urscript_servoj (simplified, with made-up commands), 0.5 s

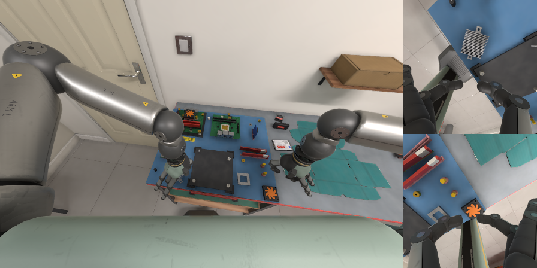R joints 103 75 -117 139 -81 -8 -80, 319 -342 130, -3 -5 -100, -60 -80 6, 23, tips 0 -21 129, 23 103 129, 0 20 131, -23 103 129. L joints 101 21 -113 135 -70 -4 -24, 317 85 130, -3 2 -100, 71 -70 -3, 23, tips 0 22 129, 23 -102 129, 0 -19 131, -23 -103 129. Torso joints 776. Base. Head 0 54. Camera 128 -2 692, 58 0 -81, 0 -100 0
right: servoj([1.8038, 1.3068, -2.0450, 2.4285, -1.4177, -0.1473, -1.4022])
right: rq_move(208)
right: set_thumb([0.000, -0.021, 0.129])
right: set_index([0.023, 0.103, 0.129])
right: set_middle([0.000, 0.020, 0.131])
right: set_ring([-0.023, 0.103, 0.129])
left: servoj([1.7589, 0.3668, -1.9638, 2.3530, -1.2207, -0.0662, -0.4153])
left: rq_move(208)
left: set_thumb([0.000, 0.022, 0.129])
left: set_index([0.023, -0.102, 0.129])
left: set_middle([0.000, -0.019, 0.131])
left: set_ring([-0.023, -0.103, 0.129])
set_torso([0.776])
set_base([0.000, 0.000, 0.0000])
set_head([-0.0007, 0.9440])

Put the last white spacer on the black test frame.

right: servoj([1.8039, 1.3041, -2.0448, 2.4294, -1.4183, -0.1472, -1.3988])
right: rq_move(207)
right: set_thumb([0.000, -0.022, 0.129])
right: set_middle([0.000, 0.020, 0.130])
left: servoj([1.7589, 0.3688, -1.9644, 2.3543, -1.2203, -0.0675, -0.4161])
left: set_index([0.023, -0.102, 0.130])
left: set_ring([-0.023, -0.103, 0.130])
set_base([0.000, 0.000, -0.2985])
